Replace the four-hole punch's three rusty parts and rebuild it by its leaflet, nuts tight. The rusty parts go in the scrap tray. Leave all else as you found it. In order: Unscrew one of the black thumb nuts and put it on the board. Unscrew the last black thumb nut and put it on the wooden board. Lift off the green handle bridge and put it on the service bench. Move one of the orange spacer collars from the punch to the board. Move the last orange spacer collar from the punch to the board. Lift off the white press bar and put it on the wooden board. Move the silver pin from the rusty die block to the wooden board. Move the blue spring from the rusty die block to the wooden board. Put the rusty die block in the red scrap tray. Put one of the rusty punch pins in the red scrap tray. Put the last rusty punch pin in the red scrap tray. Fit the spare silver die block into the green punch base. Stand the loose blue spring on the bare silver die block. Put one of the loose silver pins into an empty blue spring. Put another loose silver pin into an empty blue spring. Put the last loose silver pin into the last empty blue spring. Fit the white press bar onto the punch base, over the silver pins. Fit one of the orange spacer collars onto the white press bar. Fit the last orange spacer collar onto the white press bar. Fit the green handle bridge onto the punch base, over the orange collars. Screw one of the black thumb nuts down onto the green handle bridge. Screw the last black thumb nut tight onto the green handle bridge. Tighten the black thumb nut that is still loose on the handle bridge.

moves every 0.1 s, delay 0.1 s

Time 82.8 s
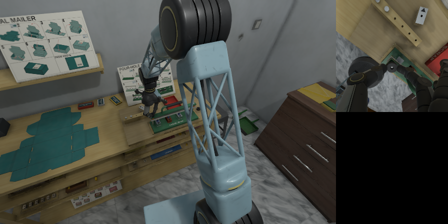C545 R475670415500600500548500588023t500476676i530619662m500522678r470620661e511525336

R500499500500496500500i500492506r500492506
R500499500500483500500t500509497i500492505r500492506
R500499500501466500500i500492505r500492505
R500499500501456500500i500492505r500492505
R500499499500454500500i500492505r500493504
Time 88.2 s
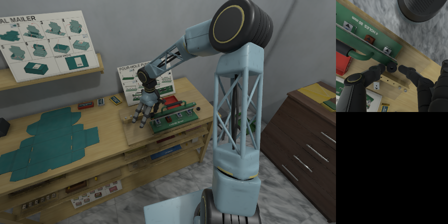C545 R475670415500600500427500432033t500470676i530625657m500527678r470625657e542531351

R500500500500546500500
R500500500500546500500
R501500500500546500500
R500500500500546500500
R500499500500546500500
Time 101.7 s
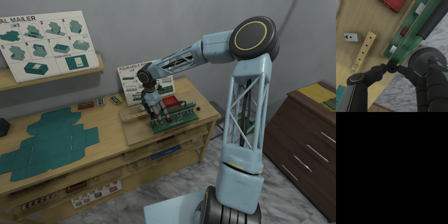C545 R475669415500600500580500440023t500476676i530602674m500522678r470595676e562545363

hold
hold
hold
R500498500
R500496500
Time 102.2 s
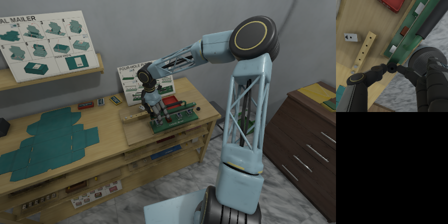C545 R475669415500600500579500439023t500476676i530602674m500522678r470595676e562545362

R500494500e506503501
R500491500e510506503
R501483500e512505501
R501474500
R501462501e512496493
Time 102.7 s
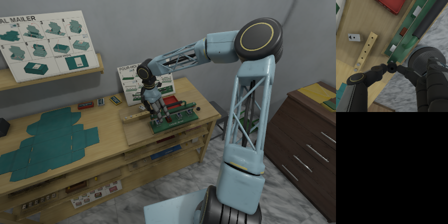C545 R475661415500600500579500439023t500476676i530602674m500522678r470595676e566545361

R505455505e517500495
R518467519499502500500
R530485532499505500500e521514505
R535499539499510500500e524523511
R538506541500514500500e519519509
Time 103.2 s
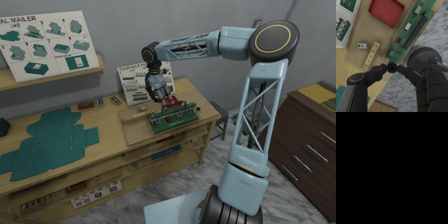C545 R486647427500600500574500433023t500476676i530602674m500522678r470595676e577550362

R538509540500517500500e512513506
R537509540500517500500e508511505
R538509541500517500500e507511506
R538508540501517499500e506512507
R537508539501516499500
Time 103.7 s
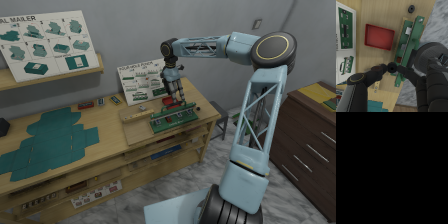C545 R507652449500600499550499413023t500476676i530602674m500522678r470595676e582557366

R537509540501516500500
R538508541501517500500
R538508540501517499500
R537508540501517499500
R536509540501516500500e498522514
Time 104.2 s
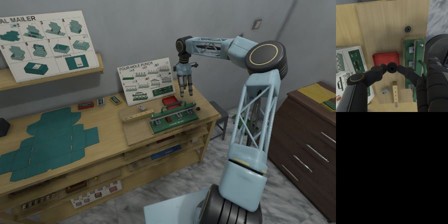C545 R528656471500600499520499402023t500476676i530602674m500522678r470595676e583566372

R537510540501516500500e497525516
R536514538501517499500e494525516
R526526529501516499500e495526515
R516541519501514499500
R508551509501508499500
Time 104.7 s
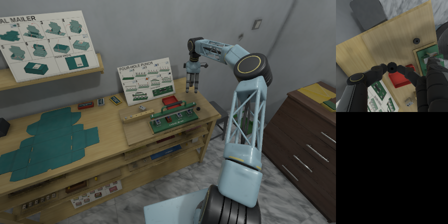C545 R544669488500600499490499400023t500476676i530602674m500522678r470595676e581581380

R501554503
R499554500501500500500
R499551500e505525507
R500539499
R500526499
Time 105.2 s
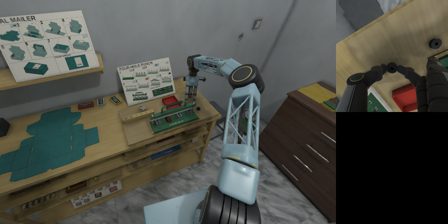C545 R545696489500600499488499401023t500476676i530602674m500522678r470595676e582594384

R499512499
hold
hold
hold
R500501500t500508497i500505497m500487496
Rt500503499i500502499m500496499
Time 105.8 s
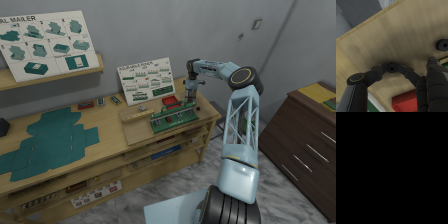C545 R545699489500600500488500401023t500476675i530602674m500522678r470595676e582595385

Rt500499500i500501500m500501500
hold
Rt500499500
Rt500499500i500499501m500501500
R500498500t500496500i500503498m500503500r500505497
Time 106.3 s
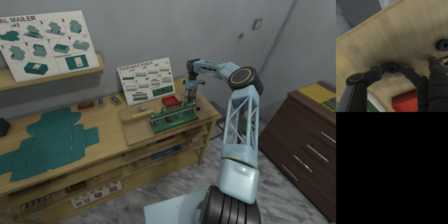C545 R544699489500600500488500401027t500474676i530603674m500524678r470595676e582595385

R500494500t500493500i500510494m500506500r500513493
R500486500t500494500i500513491m500505500r500517491
R500477500t500497500i500512492m500503500r500516490
R500465500i500513490r500514490
R500454500r500512490
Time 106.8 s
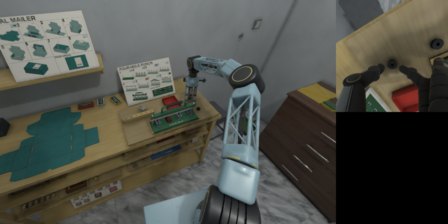C545 R545689489500600500488500401038t500468676i530614666m500530678r470614665e582590383

R500447499i500509492r500509493e499477492
R498447496i500508493e499477491
R492456485i500508493r500503498e501472488
R484465474500503500500i500505496e504467483
R483477472500514500500i500504496e503469483
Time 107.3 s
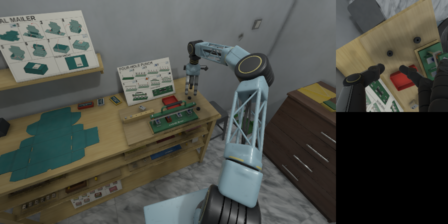C545 R541664483500600501486501401038t500468676i530623658m500530678r470624657e583574376

R485488474499526500500i500501499e499473485
R485494476499532501500e496474487
R486494476499534501500e495475487
R486493475499533501500
R486494476499533501500
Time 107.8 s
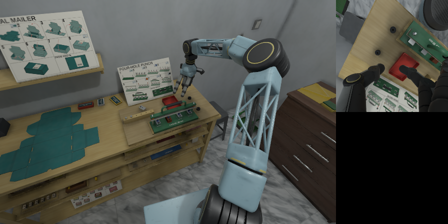C545 R533659469500600501434500425038t500468676i530625657m500530678r470624657e580559368

R486494476499533500500
R487494476499532500500
R486493476499532501500
R486493475499533501500e488478484
R486493476499533500500e487479484
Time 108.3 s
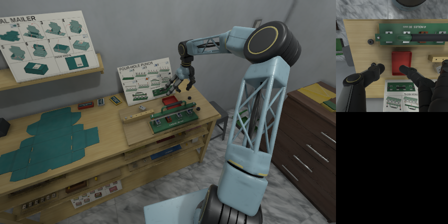C545 R525656456500600501402500479038t500468676i530625657m500530678r470624657e573545359

R486494476499532500500
R486494476499532501500
R486493476500533501500
R486493476500533500500
R486493476499532500500
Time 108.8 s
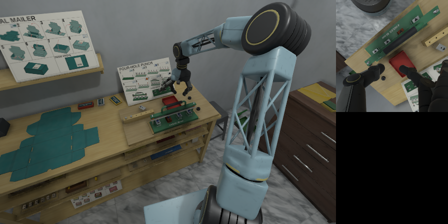C545 R517652443500600501409500541038t500468676i530625657m500530678r470624657e563532349

R486494476499532500500
R487497476499533500500e484485483
R488504478499532501500
R491512484500529501500
R494514491500522500500
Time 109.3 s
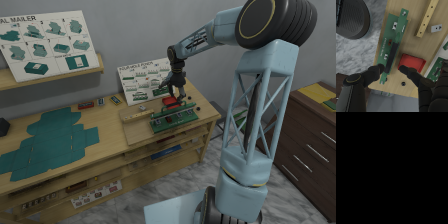C545 R511653431500600500448500586038t500468676i530625657m500530678r470624657e554525341

R497512496500515500500
R500507499500507500500
hold
hold
hold
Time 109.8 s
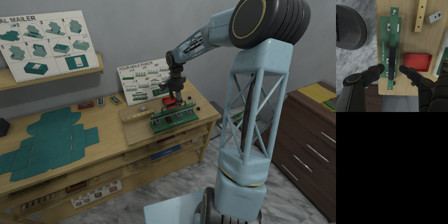C545 R510656430500600501461500592038t500468676i530625657m500530678r470624657e552525341

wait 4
R500504500t500503500m500497500
R499508500499500500500t500505500m500495500
R499510500
R500509500t500504500m500495500
R500509499t500504500m500495500
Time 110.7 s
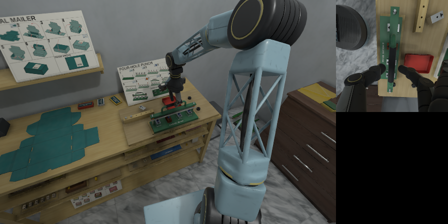C545 R510660430500600499461501592030t500472676i530625657m500525678r470624657e552527344

R500508499500501501500t500504500
R500505500t500504500m500495500
R501501500500500500500t500504500m500495500
R500500500t500504500
R500500500t500504500m500500501
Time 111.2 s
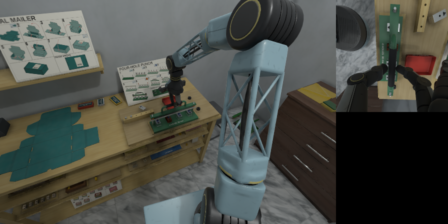C545 R510663430500600499461500592018t500478676i530625657m500519678r470624657e552527345

Rt500504499m500493498
Rt500513495i500496503m500477490r500495505
Rt500522489i500493506m500462479r500493506
Rt500526487i500493506m500459476r500493506
R500497500t500526487i500492506r500492506
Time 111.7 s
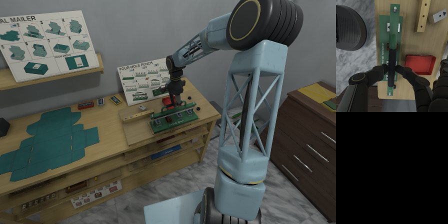C545 R510663430500600499461501592013t500480675i530620661m500517677r470620661e552527345

R500493500i500492506r500492506
R500488500i500492506r500492506
R500485500i500492505r500492505
R500479500i500492505r500492505
R499474499i500493504r500493504
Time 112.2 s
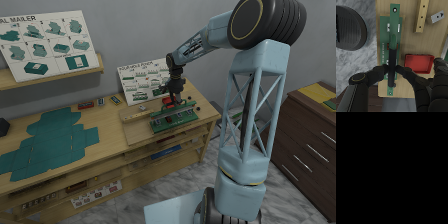C545 R510658430500600499461500592013t500481675i530608670m500517677r470608670e552525342

R491471497i500492504r500493504
R481474496500499500500e495494492
R466488494500492500500i500494503r500495502e492499501
R455503490500484500500i500494503e488505510
R449510489500479500500r500497501e486508514
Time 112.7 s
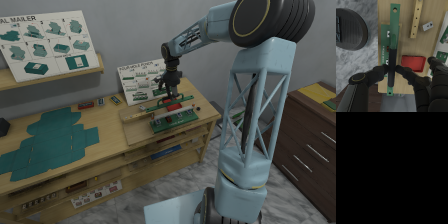C545 R499648428500600500454500589013t500481675i530599674m500517677r470599675e548524340

R448510489500478500500r500496502e485510515
R449510489500477500500e485511517
R449510489500476500500
R449510489500477500500
R449509489500477501500
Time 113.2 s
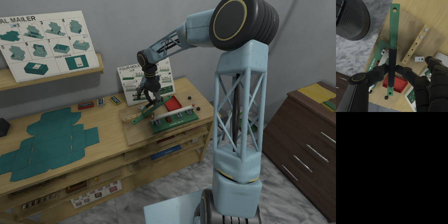C545 R471654422501600499420501560013t500481675i530595676m500517677r470595676e538530349

R450510489501477501500
R450510489501477501500
R449510488500477500500e479520519
R449509489500476500500
R450510490500476501500
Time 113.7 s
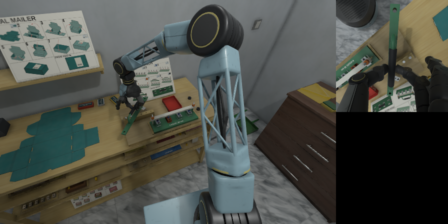C545 R443660416501600499402501520013t500481675i530595676m500517677r470595677e526540359

R449510489501477501500
R450511489501477501500
R452514489500477501500
R463526492500478501500e476529517
R475539495501480500500e482531518
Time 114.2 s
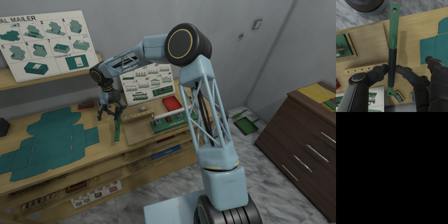C545 R416668411501600499403500475013t500481675i530595676m500517677r470595677e510554368

R489546497501488500500
R497545499
R502536500500500501500
R502524500
R501510500
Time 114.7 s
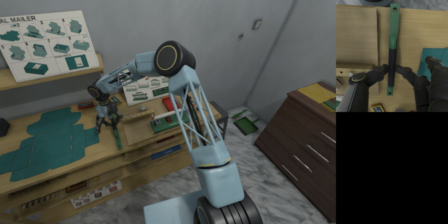C545 R411691410501600499408501461013t500481675i530595676m500517677r470595677e505566374

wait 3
R501501500t500519492m500468484
Rt500507498m500488496
Rt500499500m500500501
Rm500501500
Rt500499500
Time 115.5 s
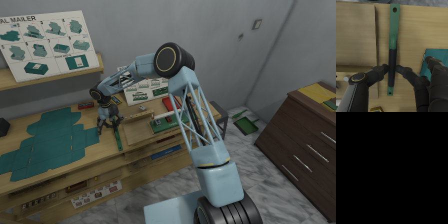C545 R411692410501600500408500461017t500479675i530595676m500519679r470595677e505566374

Rt500499500m500500499
R500499500t500497500m500501499
R500496500t500492500i500510495m500507499r500510495
R500488500t500490500i500517491m500510499r500517491
R501480500t500493500i500519489m500508500r500523486
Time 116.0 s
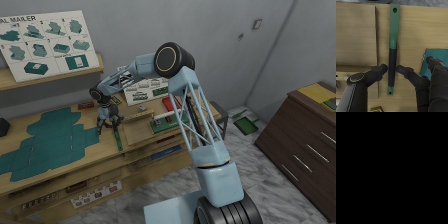C545 R411690410501600500408500461028t500473675i530603673m500525677r470602673e505565374

R505468500i500516489m500504501r500519487
R511462501500501500500t500499501i500512491r500512491e517479491
R524468502500504500500i500510492r500508493e524478492
R536480503500510500500i500507494e529477491
R540489504499519500500r500503497
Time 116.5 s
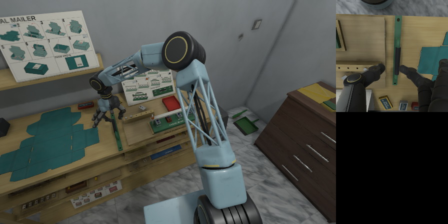C545 R421675411500600500405500468036t500469676i530622659m500529678r470623659e516553369

R539493503499527501500i500502498
R538495504499530501500
R538494503499531500500
R538495504499531500500
R538495503500530501500
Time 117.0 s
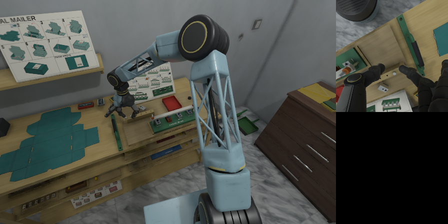C545 R442671413498600500403498523036t500469676i530624657m500529678r470624657e526541360

R538495503500530501500
R538494503500531500500e514483483
R538495504500531500500
R538495503500530500500
R536495503500529500500
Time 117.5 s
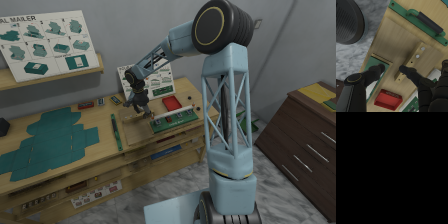C545 R463669414498600502433497574036t500469676i530624657m500529678r470624657e533531349

R533496503500527500500
R526497502500520500500
R517497501500513500500
R508499501500507500500
hold
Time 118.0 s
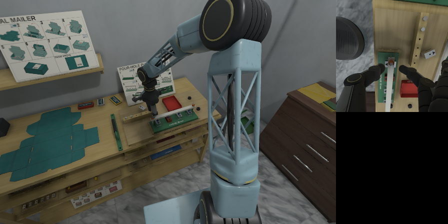C545 R475667415498600503461496592036t500469676i530624657m500529678r470624657e535526344

hold
hold
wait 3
R501506500t500504500m500496500
R501513500t500506500m500495500
R501519500501500500500m500495500
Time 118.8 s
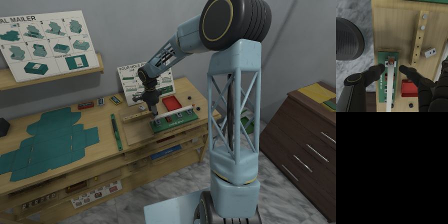C545 R475669415498600503461496592033t500471676i530624657m500527678r470624657e535527345

R500520499t500506500m500495500
R500516499t500506500m500495500
R501511500t500506500m500495500
R500506500t500506500m500495500
Rt500506500m500495500
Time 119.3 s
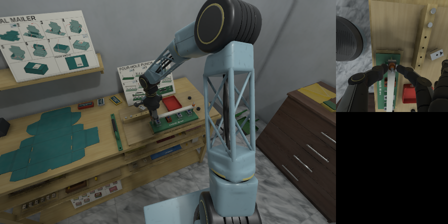C545 R475677415498600504461495592018t500479676i530624657m500520678r470624657e533530348

Rt500503499m500496499
R500500500t500506497i500495504m500490496r500495505
R500498500t500509496i500493506m500485494r500493506
R500495500t500509496i500492506m500485494r500493506
R500491500t500510496i500492506m500484494r500492506
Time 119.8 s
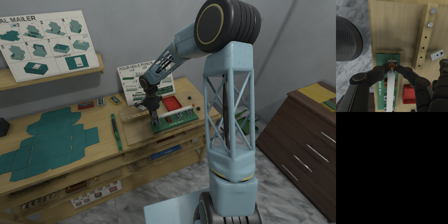C545 R475676415498600504461495592014t500481676i530618662m500519678r470619662e533529348

R500488500i500492506r500492506
R500484500i500492505r500492506
R500479500i500492505r500492505e506493492
R500477500i500492505r500492505
R499480499i500492505r500493504
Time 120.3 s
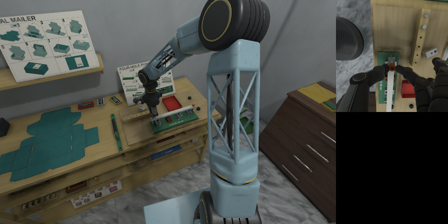C545 R475667415498600505461495592014t500481676i530607670m500519678r470607670e535526343

R494490494i500492505r500492504
R488502487i500491504
R482518480r500494503
R478530476i500495502r500494503
R477536474
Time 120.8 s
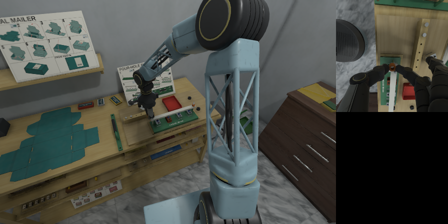C545 R468672407498600504461495592014t500481676i530596675m500519678r470598675e530526343

R477537474
R476536473
R476536473500499500500e475513511
R478534475
R480532477
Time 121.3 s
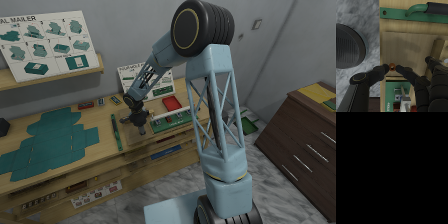C545 R455692393499600504461496592014t500481676i530595676m500519678r470595676e516533349

R485525483
R491517490
R497509496
hold
hold
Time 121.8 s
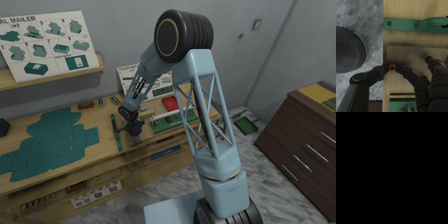C545 R450700389498600505461495592014t500481676i530595676m500518677r470595676e508536350

hold
R500503499499500500500t500508497m500489496
Rt500503499m500496499
R500504499t500499500m500500501
Rm500501500
Rt500499500
